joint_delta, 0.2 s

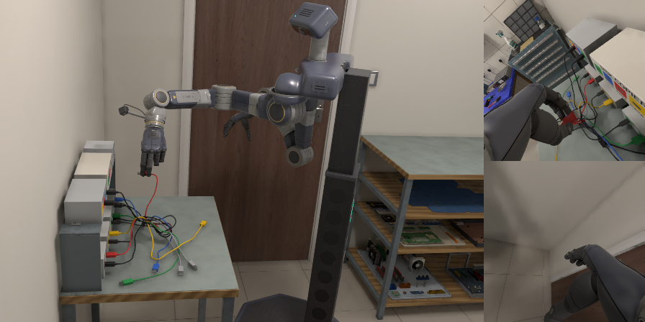R joints 27 5 -3 128 14 -98 -17, 390 -279 133, 0 0 -100, 100 0 0, 96, tips 15 -12 123, 21 106 124, 4 106 125, -13 107 122, -28 104 102. L joints -23 85 85 82 -117 -72 64, 462 459 221, 5 6 -100, 45 -89 -3, 11, tips 15 -34 124, 23 -61 125, 6 -60 125, -10 -43 56, -22 -42 51. Torso joints 663. Base. Camera -224 1760 834, 26 -90 -36, -95 -30 8

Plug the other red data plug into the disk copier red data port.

L534502495444501485512489t502476490i499511496m499513494r500501500l500500500 B500500500
